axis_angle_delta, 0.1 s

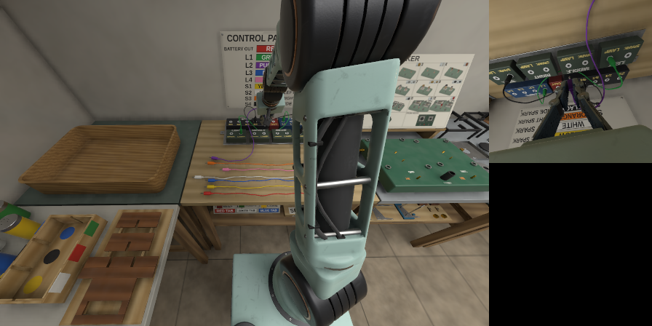R 629 34 124, 52 -3 -85, -6 100 -7, 12. Base. Camera -3 135 564, 65 0 -76, -1 -100 0

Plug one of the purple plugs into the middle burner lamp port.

position: 0.0 -0.1 -2.4; rotation: 0.57 -0.58 -0.58 6.1; gripper: 0.0
